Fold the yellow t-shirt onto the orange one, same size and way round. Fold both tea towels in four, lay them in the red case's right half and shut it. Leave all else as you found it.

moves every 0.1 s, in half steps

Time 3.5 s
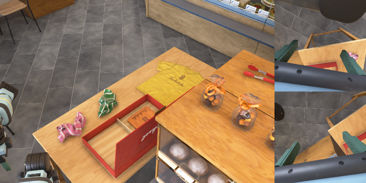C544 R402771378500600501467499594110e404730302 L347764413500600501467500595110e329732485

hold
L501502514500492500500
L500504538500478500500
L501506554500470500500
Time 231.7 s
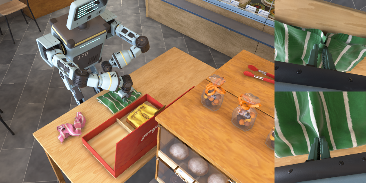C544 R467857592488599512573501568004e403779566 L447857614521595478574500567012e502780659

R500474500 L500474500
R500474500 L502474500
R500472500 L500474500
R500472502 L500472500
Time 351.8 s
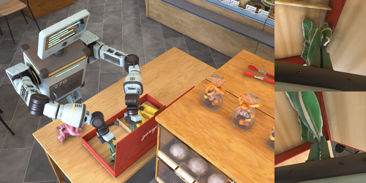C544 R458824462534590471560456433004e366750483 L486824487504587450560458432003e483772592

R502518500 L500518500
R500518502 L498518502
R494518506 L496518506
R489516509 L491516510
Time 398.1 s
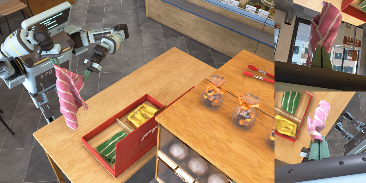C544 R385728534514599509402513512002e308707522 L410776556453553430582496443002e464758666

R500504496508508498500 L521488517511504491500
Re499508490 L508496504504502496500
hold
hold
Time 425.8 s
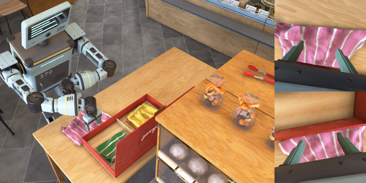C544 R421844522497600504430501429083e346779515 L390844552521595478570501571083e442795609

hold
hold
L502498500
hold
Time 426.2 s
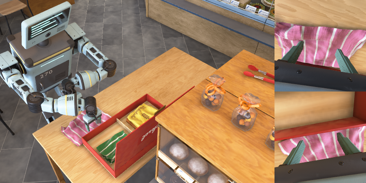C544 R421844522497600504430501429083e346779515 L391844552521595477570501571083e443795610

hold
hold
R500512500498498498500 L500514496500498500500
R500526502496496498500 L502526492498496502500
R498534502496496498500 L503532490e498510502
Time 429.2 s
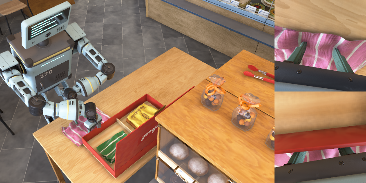C544 R421860523502600499434500425068e345787516 L393859547522595478566502575068e440802610

hold
L500508498498500502500
R498508498498500502492 L500508498498500502492
hold
hold
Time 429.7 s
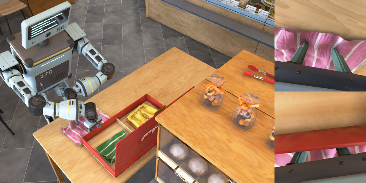C544 R421860523502600499434500425060e345787516 L393859547522595478566502575060e440802610

hold
R498508498500500502492 L498506498498500502492
hold
L498508498
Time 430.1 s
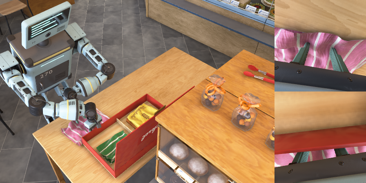C544 R421860523502600499434500425053e345787516 L393859547522595478566503575053e440802610

hold
R498508498498500502493 L500508498500500502492
hold
hold
R498510496
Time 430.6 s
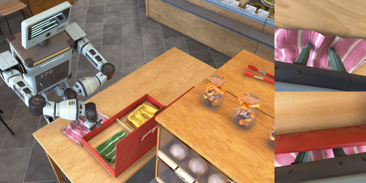C544 R421860523501600499434500425046e345787516 L393859547522595478566502575045e440802610

R498508496498500500492 L500508498498500502493
hold
hold
R498510498500500502500
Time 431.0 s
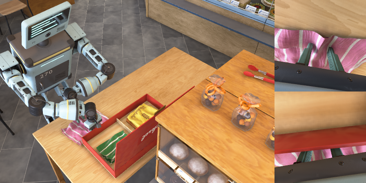C544 R421860523502600499434500425039e345787516 L393859547522595478566503575039e440803610

R498508498500500502492 L500508500500500502492
hold
hold
L498508498
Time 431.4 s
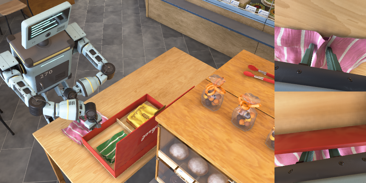C544 R421860523502600499434500425031e345787516 L393859547521595478566503575031e440803611

R498510498500500502492 L498508498498500500492
hold
R498508498 L500510500
hold
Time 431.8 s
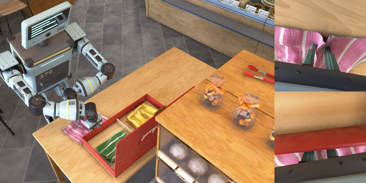C544 R421860523501600499434500425024e346787516 L393859547522595477566503575024e440803610

R498508498498500500492 L500508500500500502492
hold
R498510498500500500492 L500508500500502502492
R498510498500500502492 L500510500502502502492
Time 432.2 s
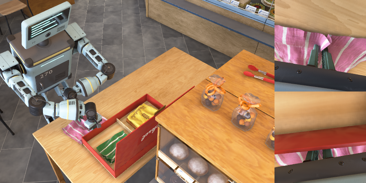C544 R421860523502600498434500425009e345787516 L393859547521595476566504575008e440803611

R498508498 L502510500502500500500
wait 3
R500510498
L502508500
hold
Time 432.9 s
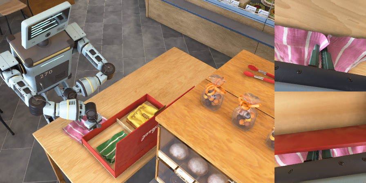C544 R421860523501600498434499425009e346787516 L393859547521595477566504575008e440803611

R500508498
L502510500
hold
hold
hold
hold
hold
L502508500
hold
L502510500
hold
hold
hold
R500510498
hold
L502508500
R500508498
L502510500
hold
hold
hold
hold
hold
R500510498
L502508500
hold
R500508498 L502510500
hold
hold
hold
hold
hold
L502508500
hold
hold
L502510500
hold
hold
R500510498
hold
hold
R500508498
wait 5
R498506498 L502506502
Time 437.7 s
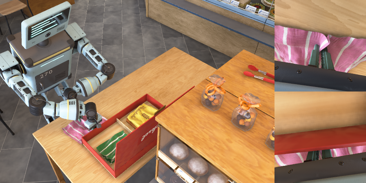C544 R421860523501600498434499425009e346787516 L393859547521595477566503575008e440803611

R498502498 L500502502
R500498500500500500495 L500500502
R500494500 L500496502500500500495
R498482502 L500486502
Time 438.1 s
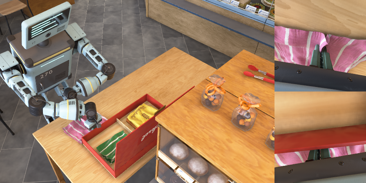C544 R420859523501600498434499425004e345787515 L393859547521595477566503575003e440803611

R498472502 L498474502
R498470502 L498470502
R498472504 L498470502
R498470504 L498472502
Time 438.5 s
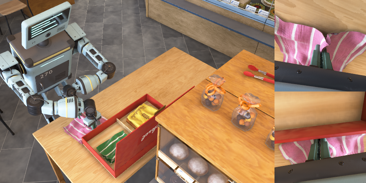C544 R420852523501600498434499425004e344783514 L392852547521595477566503575003e441801610

R498472504 L498474502
R498484502 L498484502
hold
R500500500
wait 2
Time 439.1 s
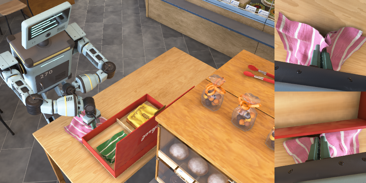C544 R420849524501600498434499425004e344781513 L392849548521595477566503575003e441799610

hold
L498500500
L498502500
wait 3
R498480500 L498478502
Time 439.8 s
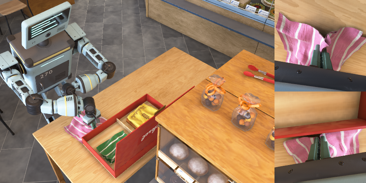C544 R420849524501600498434499425004e344781513 L392849548521595477566503575003e441799610

R498458502 L498456502e504474492
R498446504 L498446502e505468490
R498450506 L496448504e505472490
R498450504 L498450504e505474490
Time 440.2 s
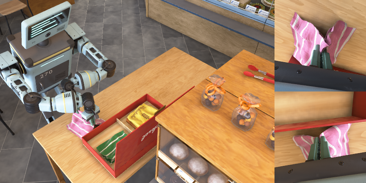C544 R419839524501600498434499425004e343776511 L391839548521595477566504575003e442794608

R496450502 L498450504e507460490
R494450502 L500450506e508448492
R494452502500502500500 L502452506500502500500e508454496
R492456500500512500500 L504456508500512500500
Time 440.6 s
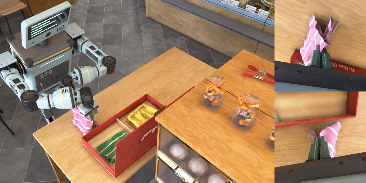C544 R418828525501600498434499425004e342770510 L391828549521595477567504575003e443784606

R488460497500522500500 L507460512500522500500
R484462497500528500500 L511460515500528500500
R482462497500530500500 L511462517500530500500
R482462495500530502500 L511464517500530500500
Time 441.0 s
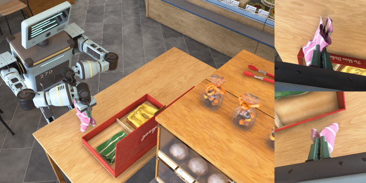C544 R415820524501600498421500439004e339766508 L393820553516595473580503560003e448780610

R482464495500528502500 L511464517500528500500
R480466495500528500500 L513464517500528500500
R480466497500530500500 L513466515500530500500
R480472499500532500500 L515472513500532500500
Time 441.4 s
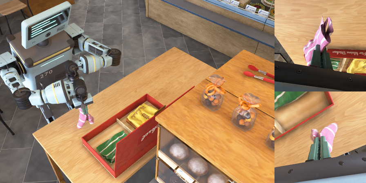C544 R411812523500600498409499458004e336762506 L395812556510595470591504542003e452776616

R480476501500532500500 L518476509500532500500
R478480501500534500500 L520480507500534500500
R478480501500534500500 L520482505500534500500
R478482503500534500500 L522482505500534500500
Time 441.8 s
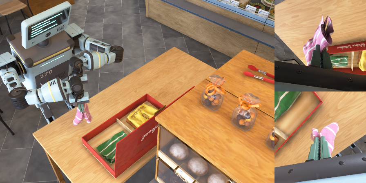C544 R406807523500600498402500482004e332759504 L399807558502595469598504518003e456774623

R478482503500534500500 L522482507500534500500e516488533
R478482503502536500500 L522482507500534500500
R478482503502534500500 L520482505498534498500
R480484503500534500500 L520484505500534500500
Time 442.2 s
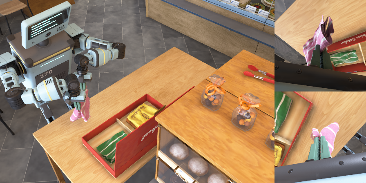C544 R401803524500600498400500508004e328757502 L404803559494595469600503492003e459772630

R480484505500534502500 L520486503500534500500
R482486507500534502500 L520488499500534500500
R481488509500532500500 L520490497500532500500
R483492511500532500500 L518492495500532500500
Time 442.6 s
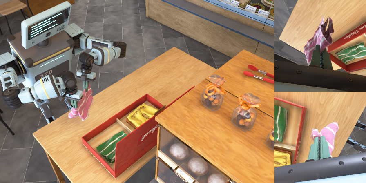C544 R397800525499600498405499532004e325755501 L408800559486595472595504468003e461773634

R483494513500532500500 L518492493500532498500
R483494513500532500500 L519494491500532498500
R483492511500532500500 L519492491498532500500
R485492511500532500500e488488497 L520494493498532500500
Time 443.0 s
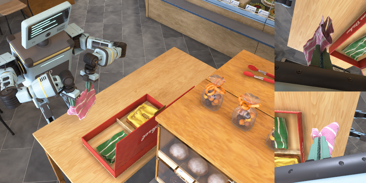C544 R393799528499600499416500554004e323754500 L412799558480595476584504446003e461773634

R485494513500532500500e492484500 L520494493500532500500
R485494513500532500500 L518494493500532500500
R485494511500530500500 L516492493500530498500
R490494507500518500500 L510494497500518498500
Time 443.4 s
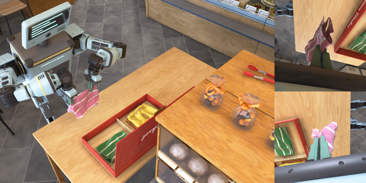C544 R390797530499600499431500572004e321751500 L416797556475595481569503428003e461774633

L504498498
hold
hold
hold
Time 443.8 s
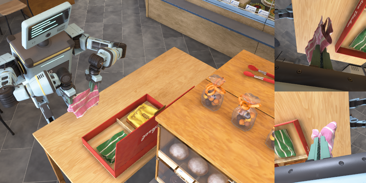C544 R390797531498600499433500574004e321751500 L417797556475595482567503426003e461774633

hold
hold
hold
hold
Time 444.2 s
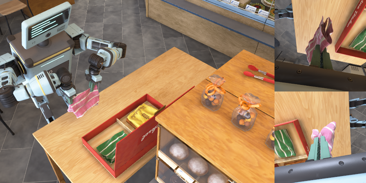C544 R390797531498600499432500574004e321751500 L417797556475595482567503426003e461774633

hold
hold
hold
hold
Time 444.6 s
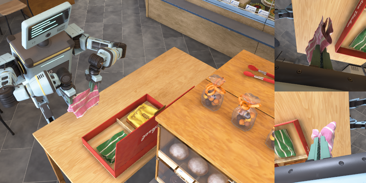C544 R390797531498600499432500574004e321751500 L417797556475595482567503426003e461774633

hold
B506501500
B518502500
B533504500
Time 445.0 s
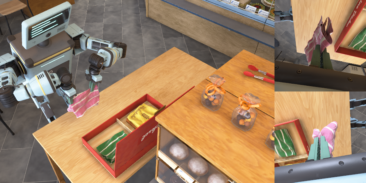C544 R391796530499600499432500574004e323751498 L418796555476595481567503426003e463773631

B546506500
B554508500
B556508500
B552507500
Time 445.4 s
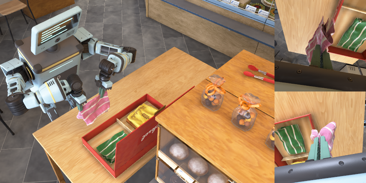C544 R407797517498600499432500574004e340751484 L434797542475595482567503426003e480774617

B542505500
B528504500
B514502500
hold
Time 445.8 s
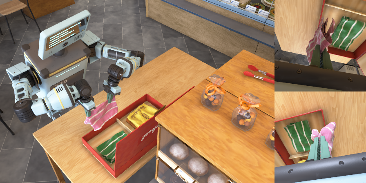C544 R420797505498600499432499574004e351751475 L447797531475595482567504426003e490774608

hold
hold
hold
hold
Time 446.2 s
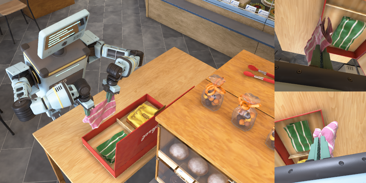C544 R419797506498600499432500574004e350751475 L446797532475595482567503426003e490774608

hold
hold
hold
R519502479494500496500 L519502479496500496500
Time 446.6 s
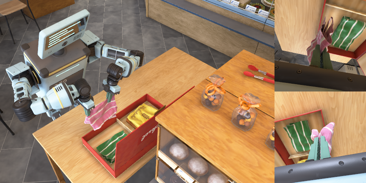C544 R419797506498600499432500574004e350751475 L446797532475595482567503426003e490774608

R538504458490500491500 L538504458490500491500
R545506450489500489500 L545504450489500489500
R543504450489500489500 L545504452489500489500
R543502452489502489500 L543504452487500489500
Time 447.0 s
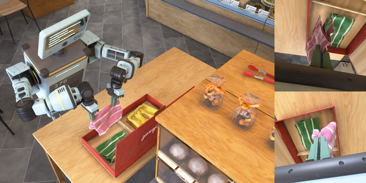C544 R428798497505600492433510573004e353751476 L455798522481595475567494426003e489773605

R545504452489502489500 L545504450487500487500
R545504452487500489500 L545504452489500487500
R543504450487500489500 L545504452489500489500
R543504450489500489500 L545504450487500489500e495494488
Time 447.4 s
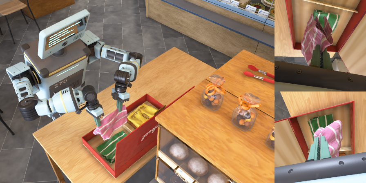C544 R438799486513598483434521572004e356752478 L465799512489594467566482427003e488773602

R543504452489500487500 L545504452487500489500
R543504454489500487500 L543504454489500489500
R538508458489500489500 L538510458489500489500
R534514462488500491500 L534514462491500489500
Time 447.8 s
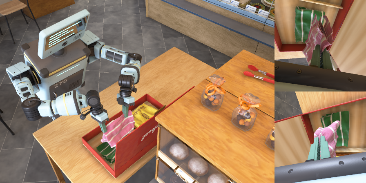C544 R447800476521595475436532570004e360754479 L474800502496591459564470429003e486773598

R530520468490500493500 L530520468492500492500
R526526471492500494500 L528524471492500494500
R523528473492500492500 L525528473492500494500
R523528473492500492500 L523528475492500494500
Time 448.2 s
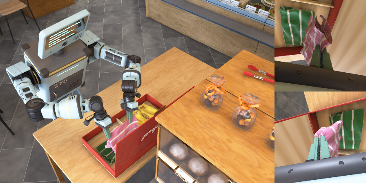C544 R453805470525592470438540568004e362757480 L480805495501589454562463431003e485776596

R523528475492500494500 L521528475492500494500
R523528475492500494500 L523530475492498494500
R521526477494500494500 L523526477492500494500
R513516485496500496500 L513516487
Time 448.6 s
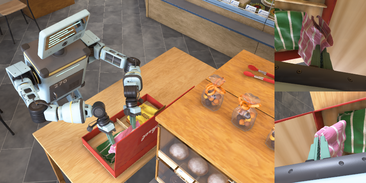C544 R458811465530589465440546566004e365762481 L485811490505586449560457433003e483779594

L504504496498500498500
L500500500
hold
hold
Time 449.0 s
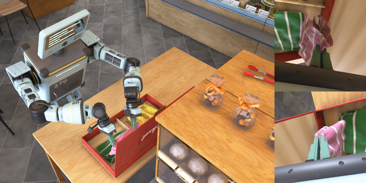C544 R459812464530588465440547565004e365762481 L486812489506586448560456433003e483780594

hold
R498500500
hold
hold
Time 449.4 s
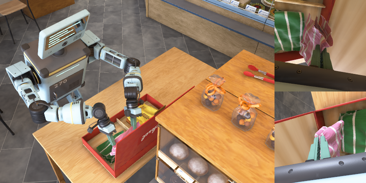C544 R458812464530589465440546566004e365762481 L486812489506586449560456433003e483780594

hold
hold
hold
hold
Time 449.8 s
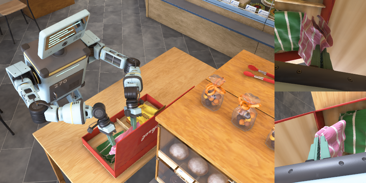C544 R458812464530589465440546566004e365762481 L486812489506586449560456433003e483780594

hold
hold
hold
hold
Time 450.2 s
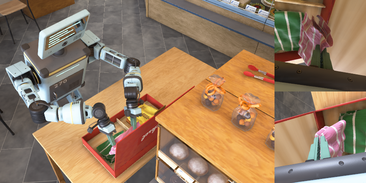C544 R458812464530589465440546566004e365762481 L486812489506586449560456433003e483780594

hold
hold
hold
hold
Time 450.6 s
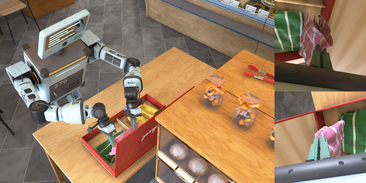C544 R458812464530589465440546566004e365762481 L486812489506586449560456433003e483780594

hold
hold
hold
hold
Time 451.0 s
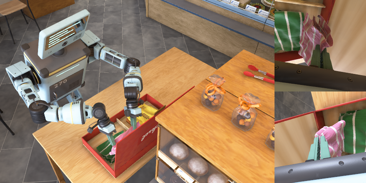C544 R458812464530589465440546566004e365762481 L486812489506586449560456433003e483780594

hold
hold
hold
hold
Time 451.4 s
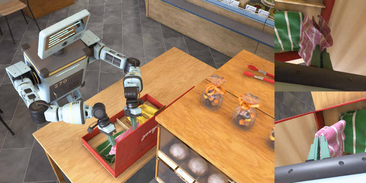C544 R458812464530589465440546566004e365762481 L486812489506586449560456433003e483780594

hold
hold
hold
hold
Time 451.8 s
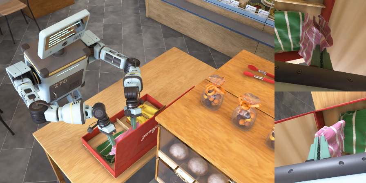C544 R458812464530589465440546566004e365762481 L486812489506586449560456433003e483780594

hold
hold
hold
R506512492 L506512492
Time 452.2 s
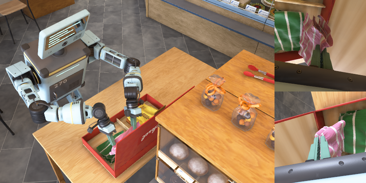C544 R459812464530589465441547566004e365762481 L486812489506586448560456433003e483780594

R513526485 L513526485
R517534481 L517532483
R515530483 L517530485
R511528489 L511528489
